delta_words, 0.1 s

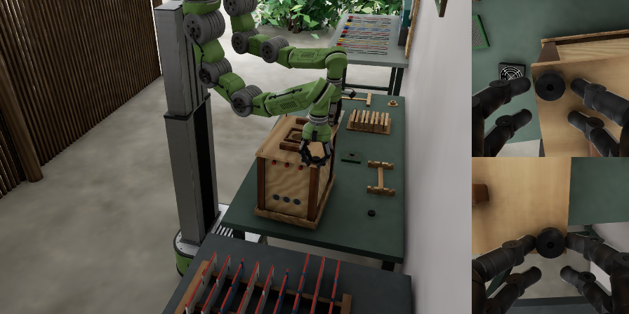R 240 777 1186, -1 100 0, 93 1 -37, 25, tips 18 -20 147, 18 21 147, -18 17 147, -18 -17 147. L 350 777 1486, 0 100 0, -51 0 -86, 37, tips 18 26 147, 18 -27 146, -18 -26 146, -18 26 146. Base. Camera 1085, -2 54 84, 100 4 0

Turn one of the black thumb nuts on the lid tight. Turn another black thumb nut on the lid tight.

R right 0 open 2t500498500i500501500m500494500r500505500 L right 0 close 1t500500500i500500500m500500500r500500500 B500500500
